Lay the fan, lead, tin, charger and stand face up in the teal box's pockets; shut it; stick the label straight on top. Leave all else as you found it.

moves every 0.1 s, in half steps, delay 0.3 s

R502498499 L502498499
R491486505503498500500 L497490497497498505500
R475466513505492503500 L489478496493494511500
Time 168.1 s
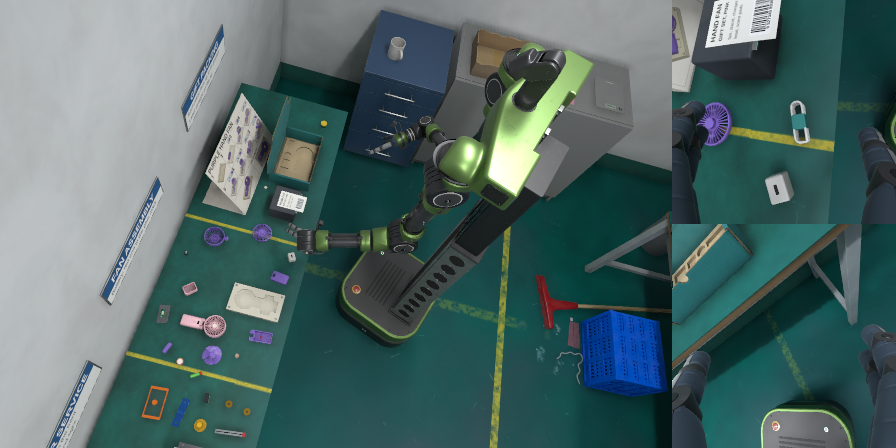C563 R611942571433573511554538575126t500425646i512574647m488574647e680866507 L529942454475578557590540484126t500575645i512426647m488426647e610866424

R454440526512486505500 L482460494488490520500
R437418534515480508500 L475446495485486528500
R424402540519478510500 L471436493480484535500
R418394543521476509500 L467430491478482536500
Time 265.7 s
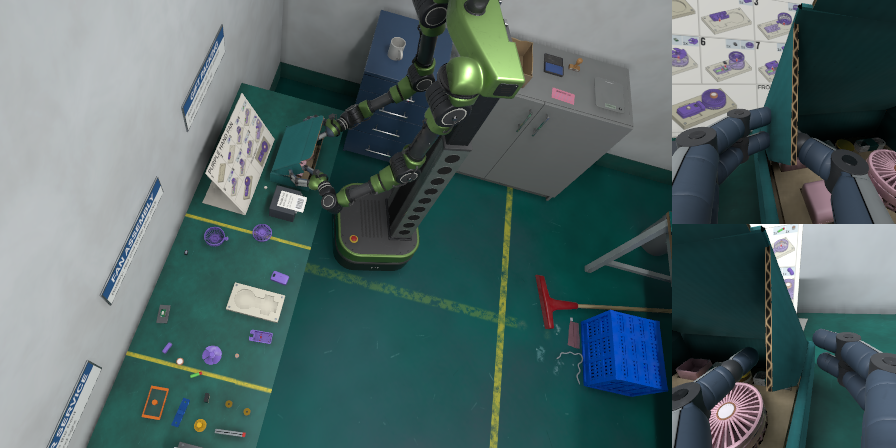C563 R528939585401512494494499600048t500469646i512532647m488535647e645874619 L515939528412512547547500588000t500498642i512483646m488482645e620876502

R600486482525474489500
R587476479529468488500
R569466473531464487500 Lt500483488m500510497
R555458472532464486500
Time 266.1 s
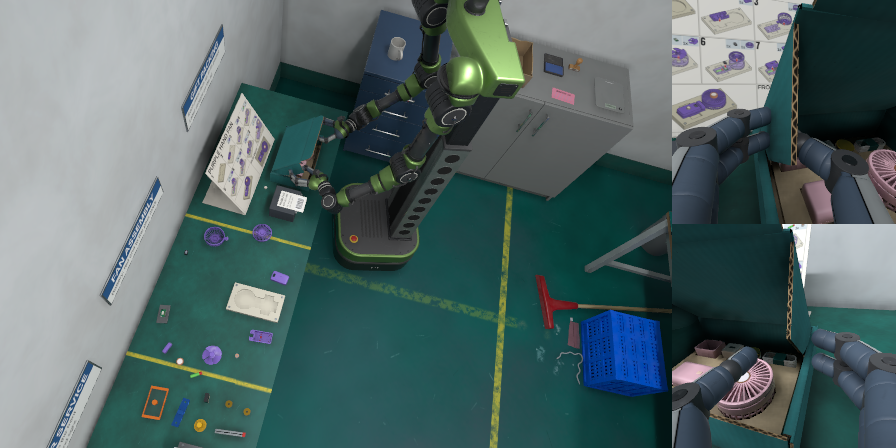C563 R542939582402516489487493599047t500468646i512532647m488532647e656871623 L515939528412512547547500588000t500498642i512483646m488482645e620876502

R541450471534464485500
R531442474537466485500
R522436474540468485500
R515432474541470484500
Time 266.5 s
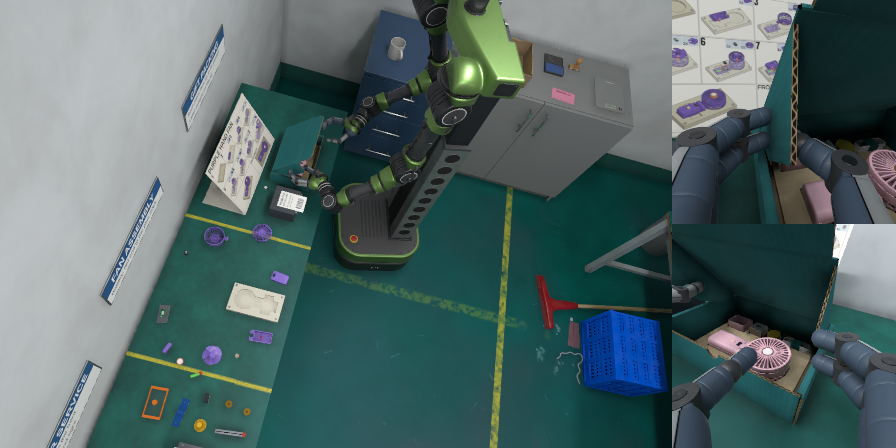C563 R551933578407526474468479592047t500468646i512532647m488532647e667866624 L515939528412512547547500588000t500498641i512482646m488482645e620876502

R508428475543474482500
R501424476544476484500
R494422474545480485500
R488420471548484486500
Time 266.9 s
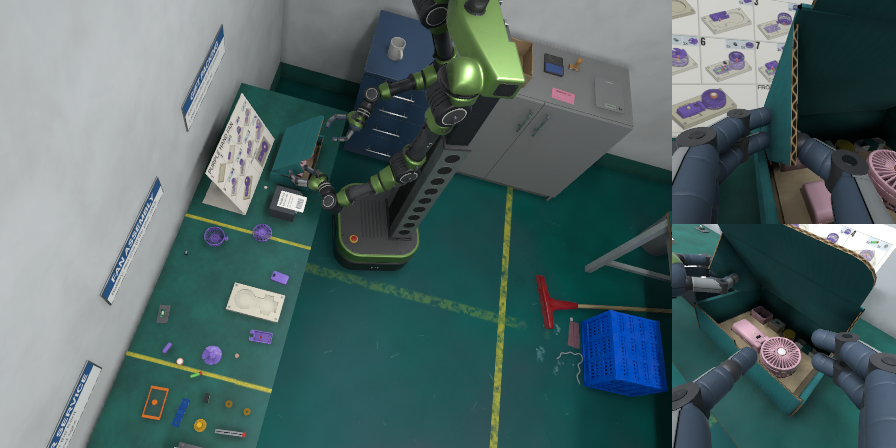C563 R554923573415540465450464579047t500468646i512532647m488532647e671864627 L515939528412512547547500588000t500498641i512482646m488482645e619876502

R479420466549488487500
R471420462551492489500
R460424458550498492500
R451428455552502493500
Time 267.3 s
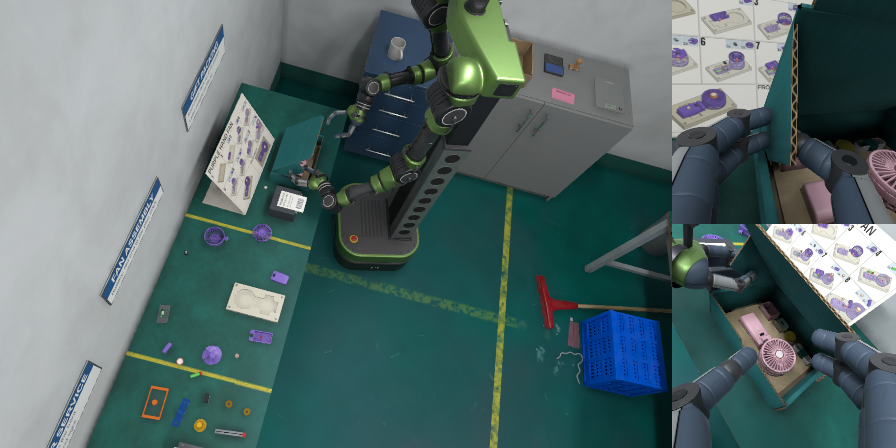C563 R554911568423555468439451562047t500468646i512532647m488532647e664866633 L515939528412512547547500588000t500498641i512482646m488482645e620876502

R443436454551506496500
R436444452551508499500
R429456453551508502500
R427468454549506503500
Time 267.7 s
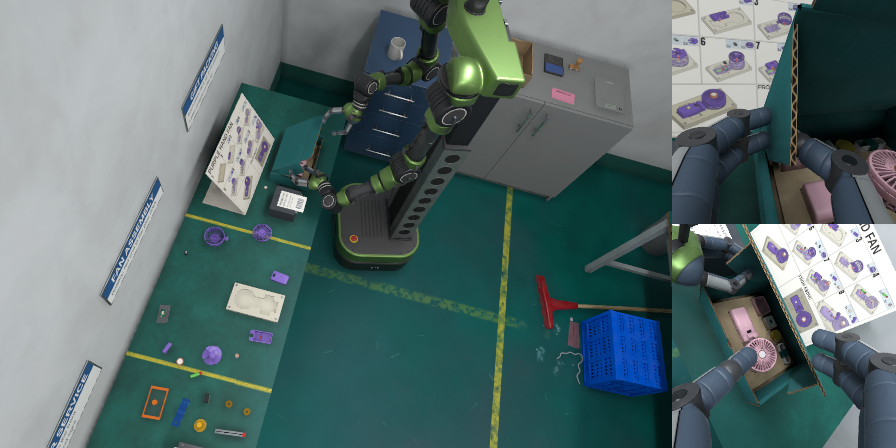C563 R547900562425564484437438546047t500468646i512532647m488532647e644874629 L515939528412512547547500588000t500498641i512482646m488482645e620876502

R428480458548504504500
R435490463544502502500
R445498468539498503500
R454504473533496501500
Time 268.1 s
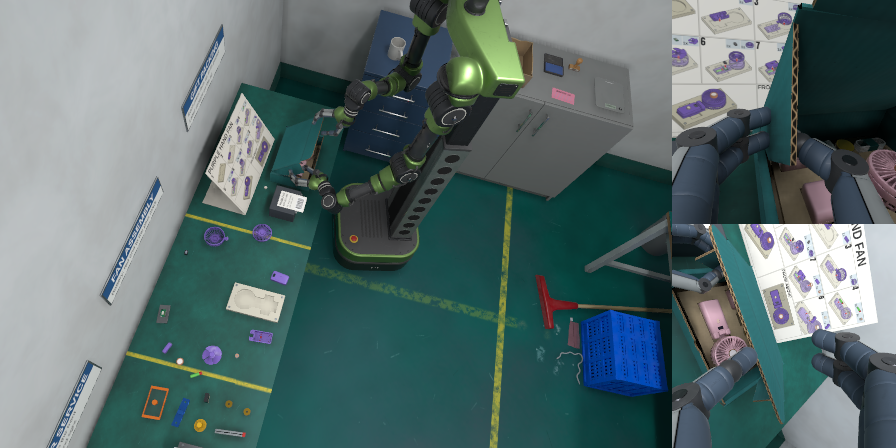C563 R535895555424565504439427530047t500468646i512532647m488532647e625877614 L515939528412512547547500588000t500498641i512482646m488482645e620876502

R469504482523496502500
hold
Lt500482487i500517494
hold
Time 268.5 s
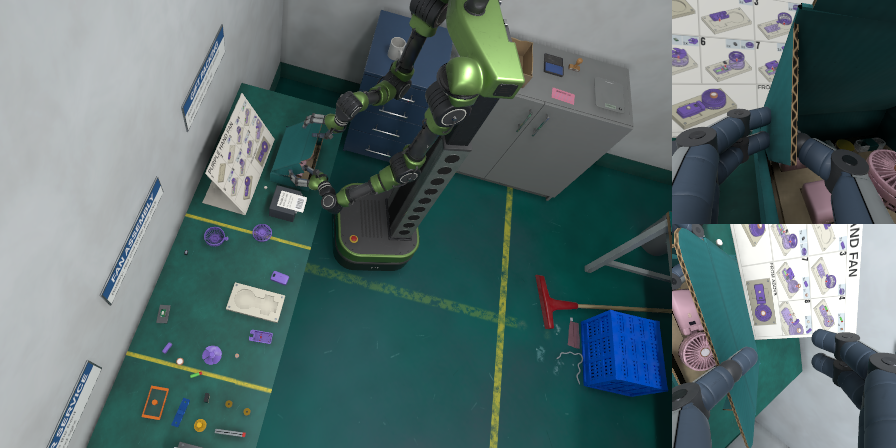C563 R528895551423562515440422516047t500468646i512532647m488532647e616876606 L515939528412512547547500588000t500498641i512482646m488482645e620876502

hold
R514510498
R526518497500502500500
R536530496500502497500
R537536495
